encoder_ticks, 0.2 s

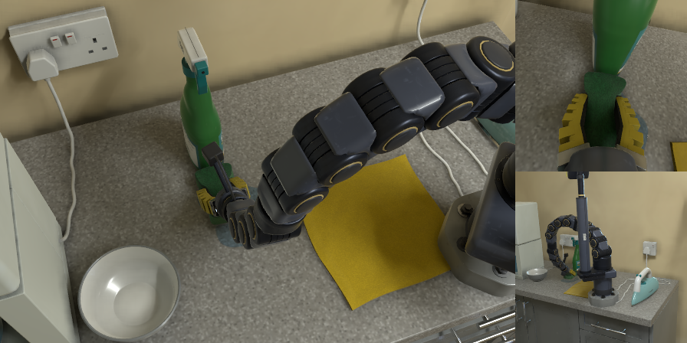R joints -28 23 -13 26 -80 14 -10, 427 109 25, 58 -50 -65, -65 -76 1, 35. Camera 165 513 801, 24 -50 -83, -90 -44 0
1728,2308,1901,2344,1142,2205,1933,35

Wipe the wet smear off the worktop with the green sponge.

1710,2315,1926,2327,1155,2214,1871,30
